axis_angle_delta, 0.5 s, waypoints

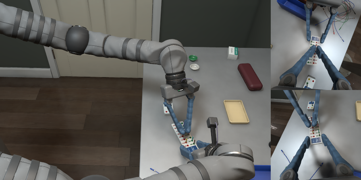R 669 -131 22, -5 67 -74, 100 9 0, 44. L 658 -74 53, 6 -56 -83, -100 -10 0, 1. Camera 387 -575 779, 15 70 -70, 98 -22 -1

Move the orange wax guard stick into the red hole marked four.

right position: -0.1 0.0 -0.7; rotation: -0.89 0.40 0.23 0.4; gripper: 3.4
left position: 0.0 0.0 -0.8; rotation: -0.09 0.93 0.37 0.1; gripper: 0.0
